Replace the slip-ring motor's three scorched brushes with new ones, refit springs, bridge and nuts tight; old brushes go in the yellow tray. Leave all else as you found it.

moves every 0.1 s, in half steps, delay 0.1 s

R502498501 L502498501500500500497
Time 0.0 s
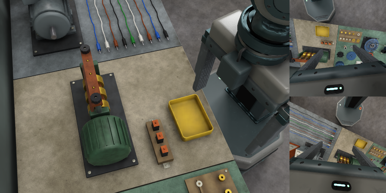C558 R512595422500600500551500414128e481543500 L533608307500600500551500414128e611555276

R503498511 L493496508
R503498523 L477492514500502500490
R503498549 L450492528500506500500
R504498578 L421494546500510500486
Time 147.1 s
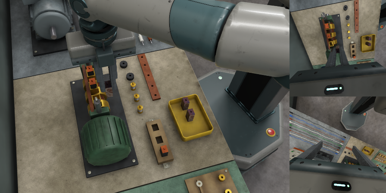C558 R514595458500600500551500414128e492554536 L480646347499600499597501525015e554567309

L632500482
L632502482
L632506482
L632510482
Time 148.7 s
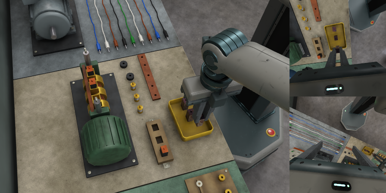C558 R514595458500600500551500414128e492554536 L538670339500600500597500525015e591577278

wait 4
L500498500
hold
hold
hold
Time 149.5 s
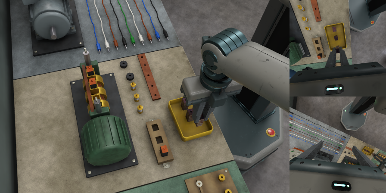C558 R514595458500600500551500414128e492554536 L537670339500600500597500525015e591577278

L503508502
L504520500e493508503
L503538499
L503548499
L502552501
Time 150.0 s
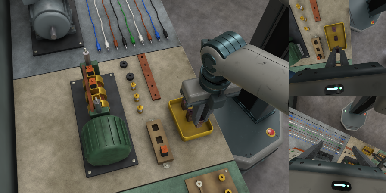C558 R514595458500600500551500414128e492554536 L538675339500600500597500525015e590580279

L502548501
L503536499
L503522499
hold
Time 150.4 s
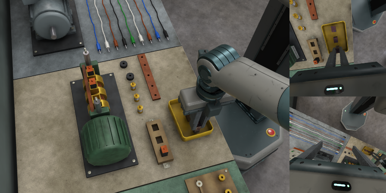C558 R514595458500600500551500414128e492554536 L538682339501600500597499525015e589584279

hold
hold
hold
L502502501500500500517
hold
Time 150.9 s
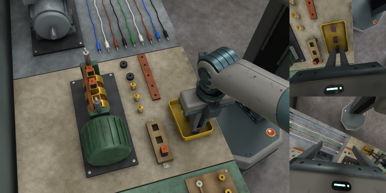C558 R514595458500600500551500414128e492554536 L538683339500600500597500525015e589585279

hold
hold
L503490499
L503478499
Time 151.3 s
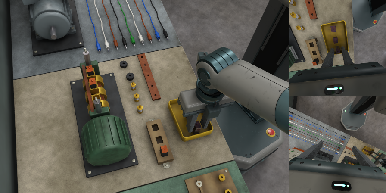C558 R514595458500600500551500414128e492554536 L538684339500600500597500525032e589585279

L501460498
L498442496
L486442489e505460499
L470458477e498468503
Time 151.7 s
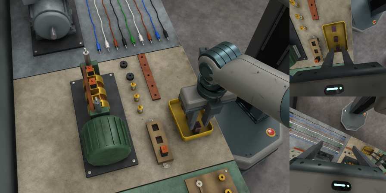C558 R514595458500600500551500414128e492554536 L537677339500600500597500525032e590580279

L451478461500500500503
L430490446
L417498436
L414500434
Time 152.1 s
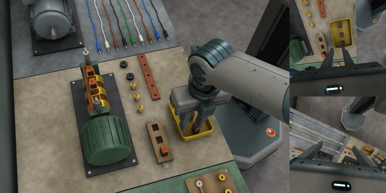C558 R514595458500600500551500414128e492554536 L529673333500600500597500525035e589577279

L426502441
L445502455
L467504473
L487502487
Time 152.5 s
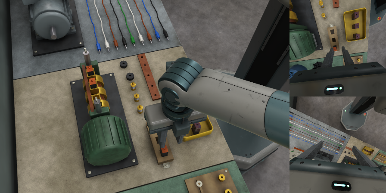C558 R514595458500600500551500414128e492554536 L515674322501600500597499525035e585580281

hold
hold
hold
L502512501500500500497e490502505
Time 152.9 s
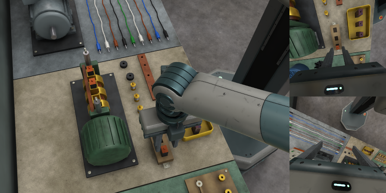C558 R514595458500600500551500414128e492554536 L514674321500600500597500525035e585580281

L502526501
L502542501
L502548501
L502540501
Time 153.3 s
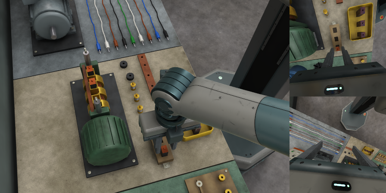C558 R514595458500600500551500414128e492554536 L514680321501600500597499525032e583583282

L503526499
L503510499499500502500
hold
hold
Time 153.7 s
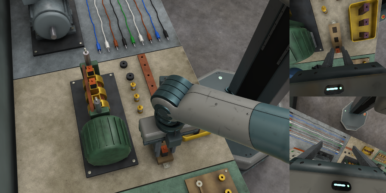C558 R514595458500600500551500414128e492554536 L514684321500600500597500525032e583585282

L502498501500500500491
hold
hold
hold
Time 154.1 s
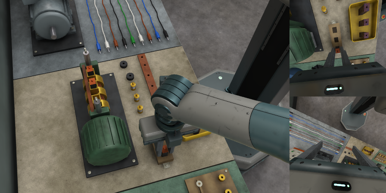C558 R514595458500600500551500414128e492554536 L514684321500600500597500525023e583585282

L502498501500500500477
hold
hold
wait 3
L503486499
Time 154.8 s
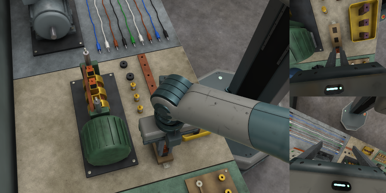C558 R514595458500600500551500414128e492554536 L514684321500600500597500525015e582585282

L503468499
L502442501
L498420503
L490400508
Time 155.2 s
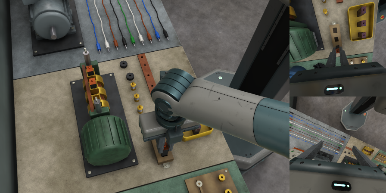C558 R514595458500600500551500414128e492554536 L513675321500600500597500525015e584580282

L481386512e490438513
L470380519e480434521
L461380526e471436529
L451386534e461442537
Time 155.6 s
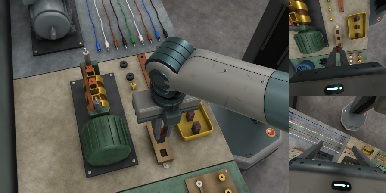C558 R514595458500600500551500414128e492554536 L508655324500600500597500525015e581569285

L444392538
L435398542
L427406547
L419418552
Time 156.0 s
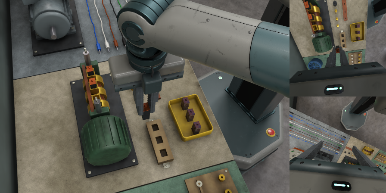C558 R514595458500600500551500414128e492554536 L499639330501600500597499525015e575562291

L413428555
L408444559
L410458560
L423478549
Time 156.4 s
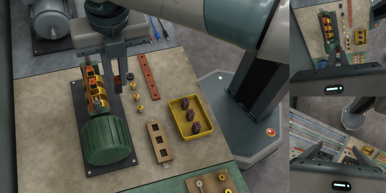C558 R514595459500600500551500414128e492554536 L481627342501600500597499525015e559557308

L441500539
L457538528
L467570520
L476596513e469554524
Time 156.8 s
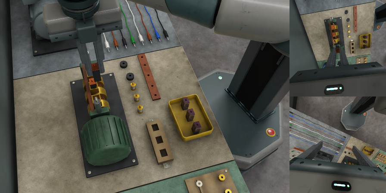C558 R514595459500600500551500414128e492554535 L471631348501600500597499525015e550561317

L485606510
L494590506
L501564503
L502532501
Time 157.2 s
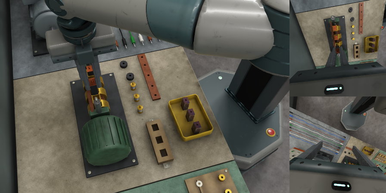C558 R514595458500600500551500414128e492554536 L469648349501600500597499525015e548570318

L503512499
hold
hold
hold
L504508500
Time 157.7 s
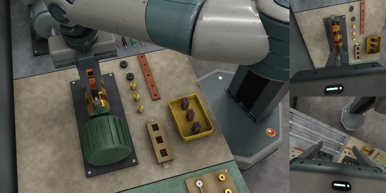C558 R514595459500600500551500414128e492554536 L469650349500600500597500525015e547571318

L505518499
L505524499
L504524498
L503528499
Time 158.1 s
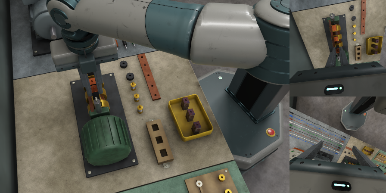C558 R514595458500600500551500414128e492554536 L469654349500600500597500525015e547573318

L503534499
L503534499
L503526499
hold
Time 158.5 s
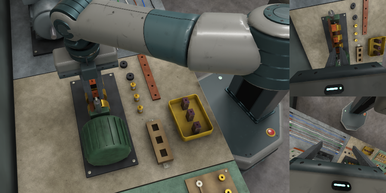C558 R514595458500600500551500414128e492554536 L469659349501600500597499525015e547576318

hold
hold
hold
L503502499500500500517
hold
